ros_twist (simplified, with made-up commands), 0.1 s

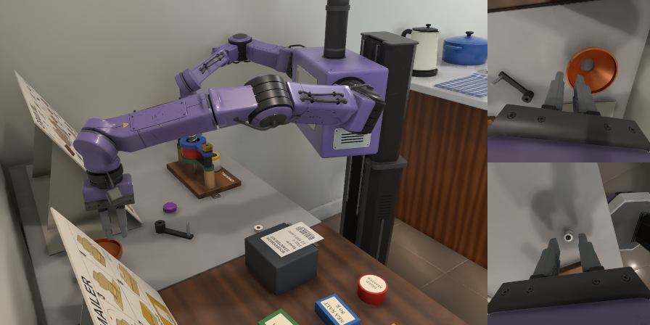R 469 -220 48, 0 0 -100, -99 -14 0, 33. L 657 381 99, 0 0 -100, 99 13 0, 20. Base. Camera 489 1142 613, -13 -89 -44, -99 16 -2

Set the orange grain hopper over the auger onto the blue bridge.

right_twist: {linear: {x: 0.000, y: 0.000, z: 0.000}, angular: {x: 0.00, y: 0.00, z: 0.00}}
right_gripper: {position: 0.033}
left_twist: {linear: {x: 0.000, y: 0.000, z: 0.000}, angular: {x: 0.00, y: 0.00, z: 0.00}}
left_gripper: {position: 0.020}
cmd_vel: {linear: {x: 0.000, y: 0.000}, angular: {z: 0.00}}
